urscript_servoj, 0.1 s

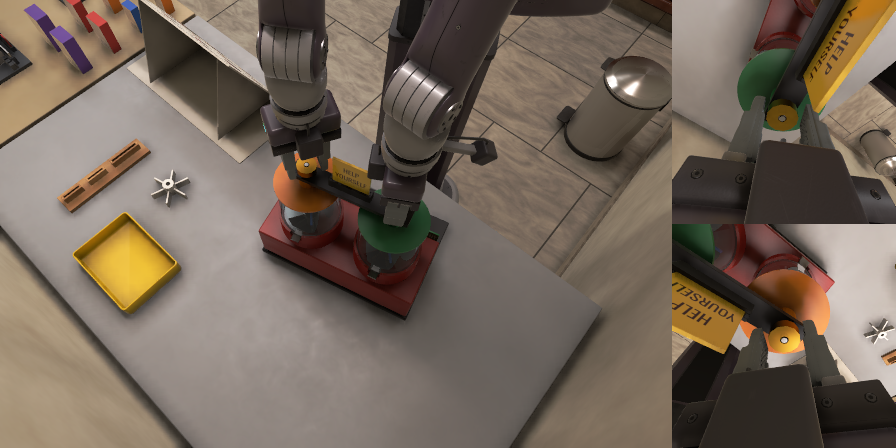R joints -6 30 33 102 0 16 -29, 402 -153 1086, -1 0 -100, 57 -82 -1, 39. L joints -28 38 31 82 0 29 -58, 431 -7 1085, 0 0 -100, -100 -8 0, 39. Torso joints 958. Base. Camera 756 -5 1667, -42 -12 -90, -27 96 0
servoj([-0.1059, 0.5184, 0.5745, 1.7741, 0.0078, 0.2784, -0.5065]) # right
rq_move(149) # right
servoj([-0.4858, 0.6575, 0.5491, 1.4373, 0.0044, 0.4985, -1.0084]) # left
rq_move(149) # left
set_torso([0.958])
set_base([0.000, 0.000, 0.0000])

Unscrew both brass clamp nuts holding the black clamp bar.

servoj([-0.1070, 0.5242, 0.5695, 1.7671, 0.0053, 0.2917, -0.0492]) # right
servoj([-0.4842, 0.6501, 0.5556, 1.4431, 0.0112, 0.4884, -1.4697]) # left
set_base([0.000, 0.000, 0.0002])
